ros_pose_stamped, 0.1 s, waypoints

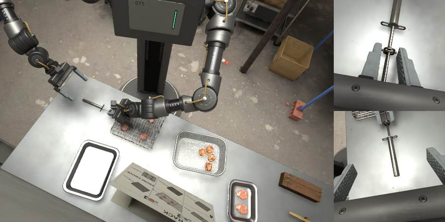R 337 -328 127, 22 67 -70, 95 -31 0, 110. L 388 -171 25, -21 -68 -71, -95 30 0, 25. Base. Camera 876 32 1137, -43 6 -90, -8 99 11
right_pose: {position: {x: 0.3372, y: -0.3277, z: 0.1269}, orientation: {x: -0.746, y: -0.544, z: -0.312, w: 0.225}}
right_gripper: {position: 0.1098}
left_pose: {position: {x: 0.3879, y: -0.1709, z: 0.0254}, orientation: {x: 0.548, y: -0.744, z: 0.227, w: 0.309}}
left_gripper: {position: 0.0247}
base: {forward: 0.0000, left: 0.0000, turn_left: 0.000}

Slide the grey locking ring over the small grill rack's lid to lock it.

right_pose: {position: {x: 0.3376, y: -0.3272, z: 0.1268}, orientation: {x: -0.750, y: -0.540, z: -0.311, w: 0.222}}
left_gripper: {position: 0.0397}
